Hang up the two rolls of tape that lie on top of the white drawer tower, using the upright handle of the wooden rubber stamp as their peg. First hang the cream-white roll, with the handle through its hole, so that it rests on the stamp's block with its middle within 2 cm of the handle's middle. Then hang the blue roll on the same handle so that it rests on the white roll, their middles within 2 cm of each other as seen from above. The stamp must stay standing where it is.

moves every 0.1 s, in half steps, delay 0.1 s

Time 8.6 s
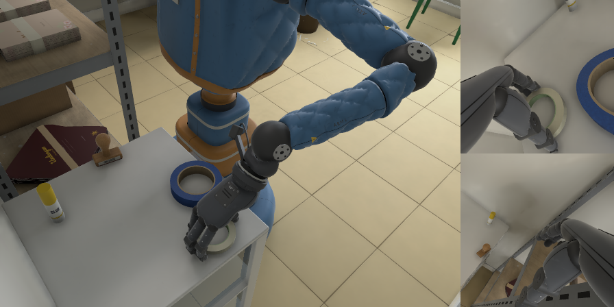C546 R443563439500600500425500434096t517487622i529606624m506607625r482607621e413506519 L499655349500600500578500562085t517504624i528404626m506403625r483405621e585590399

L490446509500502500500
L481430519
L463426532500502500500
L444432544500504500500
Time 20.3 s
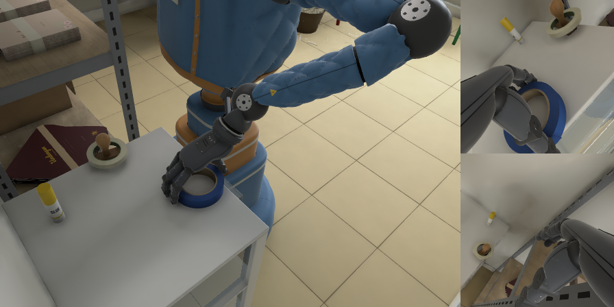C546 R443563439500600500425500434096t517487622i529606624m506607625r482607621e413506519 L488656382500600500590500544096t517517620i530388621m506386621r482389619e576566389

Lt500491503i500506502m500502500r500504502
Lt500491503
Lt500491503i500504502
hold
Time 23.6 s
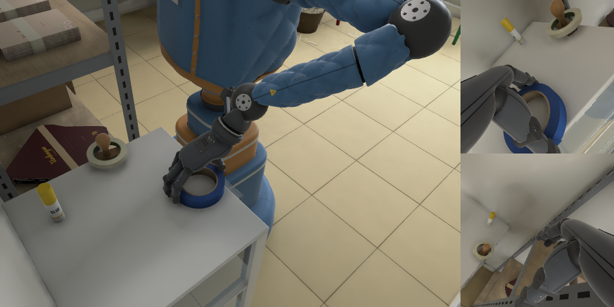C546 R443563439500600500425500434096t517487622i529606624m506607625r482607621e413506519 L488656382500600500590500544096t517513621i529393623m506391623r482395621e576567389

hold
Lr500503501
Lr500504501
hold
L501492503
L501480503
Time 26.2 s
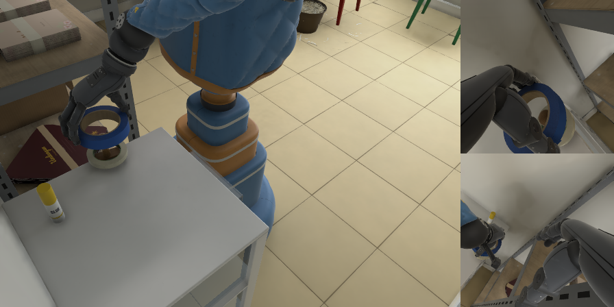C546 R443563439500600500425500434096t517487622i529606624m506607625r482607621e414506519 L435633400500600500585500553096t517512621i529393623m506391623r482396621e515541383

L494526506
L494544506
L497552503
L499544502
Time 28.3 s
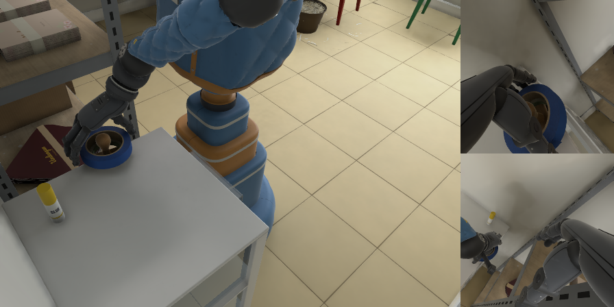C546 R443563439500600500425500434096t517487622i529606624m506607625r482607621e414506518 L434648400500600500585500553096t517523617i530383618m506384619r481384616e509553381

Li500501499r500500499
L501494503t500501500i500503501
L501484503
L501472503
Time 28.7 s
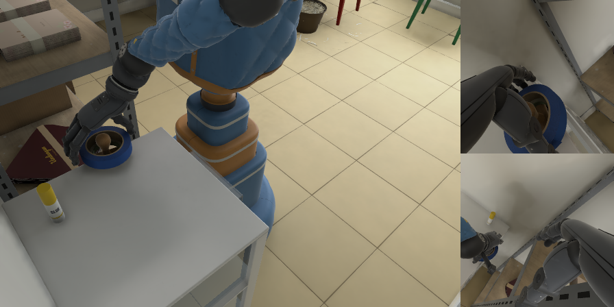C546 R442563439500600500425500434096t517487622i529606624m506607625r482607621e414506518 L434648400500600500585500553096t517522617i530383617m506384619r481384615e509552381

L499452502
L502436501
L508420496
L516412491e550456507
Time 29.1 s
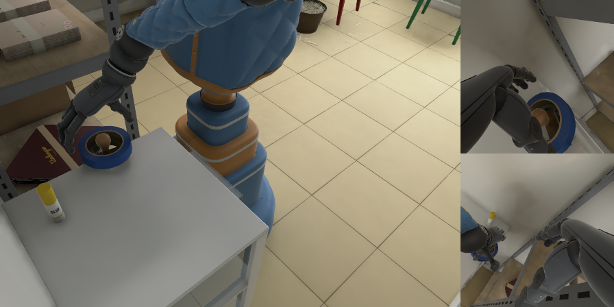C546 R442563439500600500425500434096t517487622i529606624m506607625r482607621e414506518 L434637400500600500585500553096t517523617i530384618m506384619r481384615e512545382

L529416476e575474499
L547430463e587482499
L559456453e591494500
L565480447e592510498
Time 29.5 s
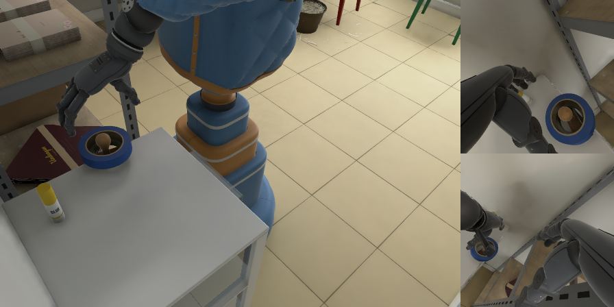C546 R443563439500600500425500434096t517487622i529606624m506607625r482607621e414506519 L442620393499600500585501553096t517523617i530384618m506384619r481384615e528538383

L562494450
L551498456
L538502471
L523502483
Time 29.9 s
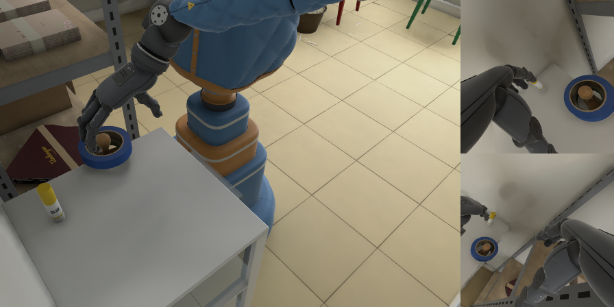C546 R443563439500600500425500434096t517487622i529606624m506607625r482607621e414506518 L455620382499600500585500553096t517523617i530384618m506384619r481384615e546541383

L511500493
hold
hold
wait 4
L499496504
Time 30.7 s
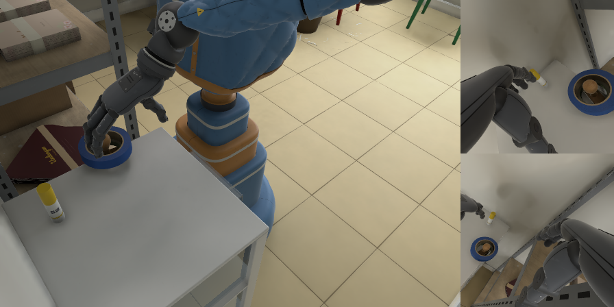C546 R443563439500600500425500434096t517487622i529606624m506607625r482607621e414506518 L457620380500600500585500553096t517523617i530384618m506384619r481384615e550543383

hold
hold
hold
hold
hold
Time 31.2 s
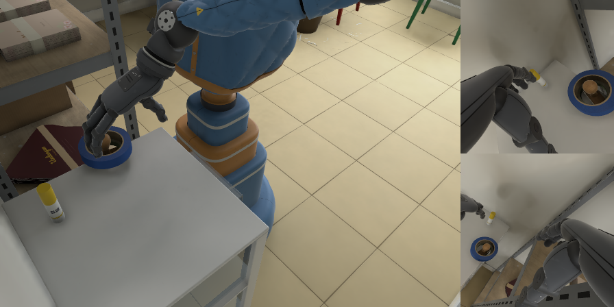C546 R443563439500600500425500434096t517487622i529606624m506607625r482607621e414506518 L456620380500600500585500553096t517523617i530384618m506384619r481384615e550543383

hold
hold
hold
hold
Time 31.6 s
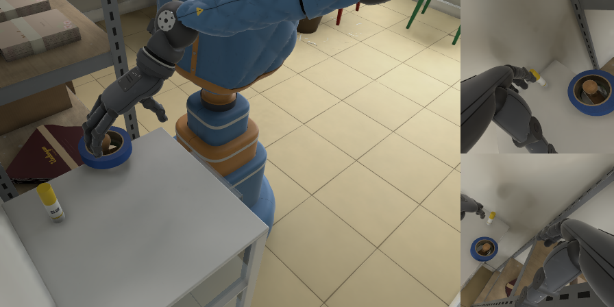C546 R443563439500600500425500434096t517487622i529606624m506607625r482607621e414506519 L456620380500600500585500553096t517523617i530384618m506384619r481384615e550543383

done
